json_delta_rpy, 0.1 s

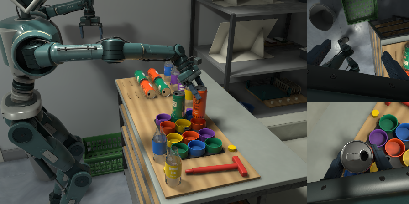R 687 -403 184, 38 -48 -79, -78 -62 0, 57. L 360 429 259, -1 0 -100, 87 -50 -1, 110. Base. Camera 106 -1447 763, 29 84 -46, 94 -34 -2

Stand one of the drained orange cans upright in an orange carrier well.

{"right": {"position": {"x": 0.4, "y": -0.1, "z": -1.1}, "grip": 0.50}}
